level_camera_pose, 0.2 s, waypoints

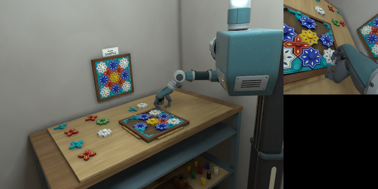R 88 523 1221, -3 100 -1, -100 -3 0, 10, tips 17 29 106, 18 65 108, 6 43 70, -10 40 61, -21 39 56. Base. Camera 580, -3 33 94, 100 8 0
R522631555497600499400497500010t500500500i500500500m500500500r500500500l500500500 B500500500

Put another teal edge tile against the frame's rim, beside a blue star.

R522628564498600500400498507012t500498501i500501500m500500504r500500503l500500503
